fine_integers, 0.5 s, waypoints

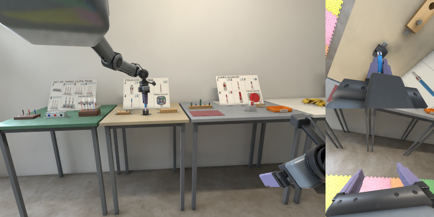R 444 -307 83, 42 64 -65, 91 -30 30, 94. L 462 655 104, 0 0 -100, 3 100 0, 15. Base. Camera 12 -477 340, 46 86 -24, 88 -47 -2
44429,-30658,8277,-20348,-16981,-11768,9400,46249,65543,10377,445,31407,-78,1539,0,0,0

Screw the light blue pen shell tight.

44424,-30661,8276,-20348,-16981,-11767,9400,46248,65544,10377,450,31405,-80,3039,4,5,-1
